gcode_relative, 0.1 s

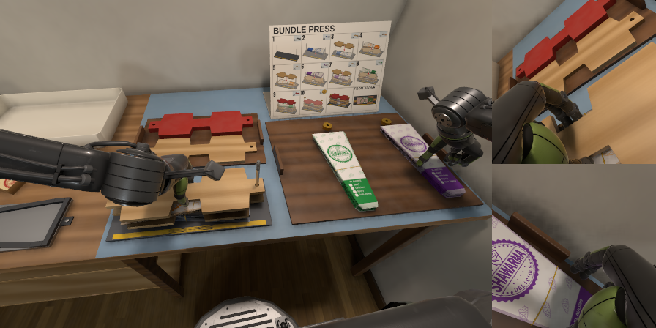R 394 -614 42, 0 1 -100, -7 -100 -1, 79, tips 15 3 126, 23 96 127, 6 96 126, -10 40 65, -21 39 58. L 395 73 79, 1 -1 -100, -100 7 -1, 40, tips 15 -17 124, 24 -71 126, 7 -72 125, -10 -42 56, -22 -42 51. Base. Head -10 49. Camera 98 -16 494, 64 -12 -76, -18 -98 0

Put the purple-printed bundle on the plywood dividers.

T1 G91 G1 X-0.1 Y-0.2 Z-5.6 A0.0 B0.0 C0.0 S81.7
T2 G91 G1 X0.0 Y0.0 Z0.0 A0.0 B0.0 C0.0 S25.4
